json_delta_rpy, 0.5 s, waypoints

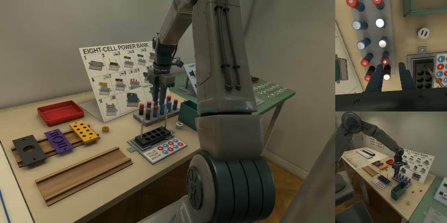R 560 -206 905, 0 0 -100, -99 -14 0, 28. Camera -66 250 1282, 68 -55 -48, -58 -81 12

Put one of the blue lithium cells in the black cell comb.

{"arm": {"position": {"x": 19.4, "y": -39.5, "z": 3.6}, "rotation": {"roll": -0.1, "pitch": -0.2, "yaw": 0.0}}}
